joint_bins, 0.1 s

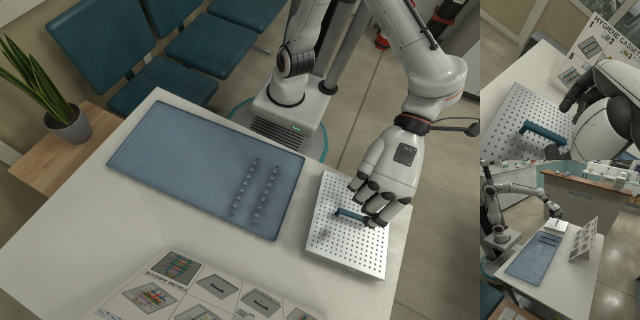R joints -48 -1 103 -62 57 55, 545 354 121, 21 1 -98, 98 1 21, 37, tips 20 26 167, 22 107 170, 9 62 102, -14 58 90, -31 56 80. Torso joints 256. Base. Camera 853 142 682, -43 -18 -88, -45 89 4

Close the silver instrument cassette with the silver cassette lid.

119 120 137 107 132 145 73 128 128 128 128 128 128 128 128 128 128 128 128 127 128 128 128 128 128 128
